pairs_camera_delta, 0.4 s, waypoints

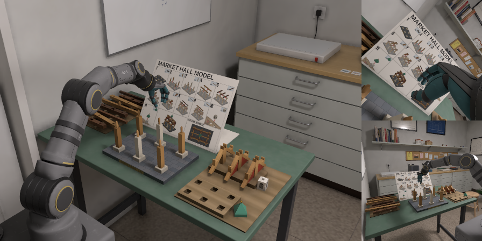R -84 -71 1424, 10 81 57, 66 -49 58, 26, tips 12 20 105, 17 59 106, 4 59 105. Base. Camera 803, 0 -88 -48

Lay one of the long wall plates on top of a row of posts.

position x=-1 y=+0 z=+1 rotation rx=-0.6 ry=-0.6 rz=+0.3 grip=-1 thumb thumb_x=+0 thumb_y=+0 thumb_z=+0 index index_x=+0 index_y=+0 index_z=+0 middle middle_x=+0 middle_y=+0 middle_z=+0 | base forward=+27 left=+58 turn_left=+0.0
